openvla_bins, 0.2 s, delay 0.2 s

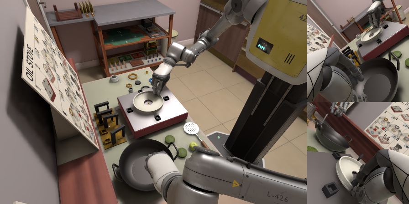R 24 -48 921, -25 86 44, -51 26 -82, 0, tips 18 46 133, 25 59 136, 7 57 135, -11 46 60. L 21 219 553, -10 58 81, 42 76 -49, 26, tips 15 -30 134, 25 -71 135, 7 -72 135, -11 -43 71. Base. Camera 699, 1 -72 -69

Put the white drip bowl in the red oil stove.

128 130 130 128 128 128 0 128 128 128 128 128 128 128 128 128 128 128 128 128 128 128 128 128 128 64 128 128 128 128 128 128 128 128 128 128 128 128 128 128 128
